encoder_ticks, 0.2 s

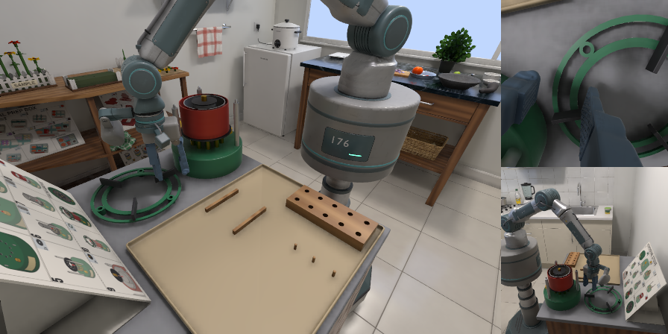R joints 40 58 80 0 42 96, 525 -418 60, 0 0 -100, 69 -72 0, 49. Torso joints 272. Base. Camera 917 19 454, -75 -35 -56, -43 90 2
2505,2703,2963,2046,2524,3142,49,272,0,0,2048

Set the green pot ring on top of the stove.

2505,2717,2959,2046,2513,3142,49,272,0,0,2048
